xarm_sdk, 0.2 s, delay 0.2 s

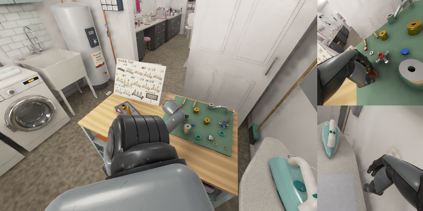R 527 -238 1109, 0 0 -100, 98 18 0, 34, tips 17 21 123, 26 72 125, 6 72 125, -15 72 121. L 305 602 917, 0 1 -100, -53 -85 -1, 15, tips 16 -30 123, 25 -63 124, 6 -60 124, -13 -40 64. Base. Head 77 43. Camera 69 81 1550, 17 72 -68, 97 -23 0
right.set_servo_cartesian([527.0, -237.9, 1108.5, -179.9, 0.2, 100.4])
right.set_gripper_position(302)
right.move_thumb(16.6, 21.5, 123.4)
right.move_index(25.8, 72.1, 124.8)
right.move_middle(5.6, 72.0, 124.5)
right.move_ring(-14.9, 72.4, 121.0)
left.set_servo_cartesian([305.1, 601.8, 916.9, -179.3, 0.3, -32.1])
left.set_gripper_position(130)
left.move_thumb(16.3, -30.1, 123.1)
left.move_index(24.9, -62.6, 124.5)
left.move_middle(5.6, -59.9, 123.8)
left.move_ring(-13.2, -40.4, 63.6)
base.move(0.0, 0.0, 0.0)
head.move(76.7, 42.5)

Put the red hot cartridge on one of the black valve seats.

right.set_servo_cartesian([526.9, -238.0, 1108.6, -179.9, 0.2, 100.4])
right.set_gripper_position(306)
right.move_thumb(16.7, 21.2, 123.7)
right.move_index(25.9, 72.5, 124.8)
right.move_middle(5.6, 72.2, 124.1)
right.move_ring(-15.0, 72.5, 121.0)
left.set_servo_cartesian([305.3, 601.8, 936.6, -179.3, 0.3, -32.1])
left.set_gripper_position(0)
left.move_thumb(17.6, -36.3, 122.2)
left.move_index(24.9, -58.7, 123.5)
left.move_middle(5.6, -58.2, 123.2)
left.move_ring(-13.2, -40.4, 59.6)
